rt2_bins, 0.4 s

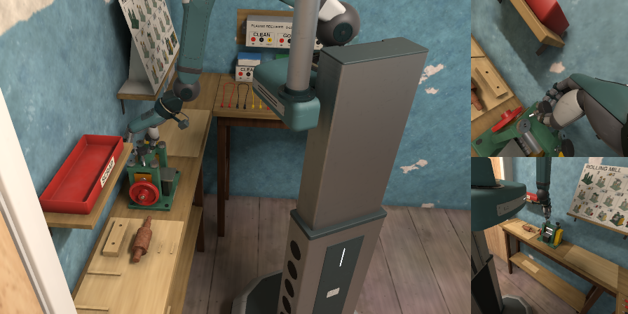R 209 506 210, 11 11 -99, 21 97 13, 24, tips 16 27 124, 24 65 125, 6 66 125. Base. Camera -797 646 890, 75 -33 -58, -39 -92 2

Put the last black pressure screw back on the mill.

0 130 130 122 128 127 128 232 128 128 128 128 128 128 128 128 128 128 128 128
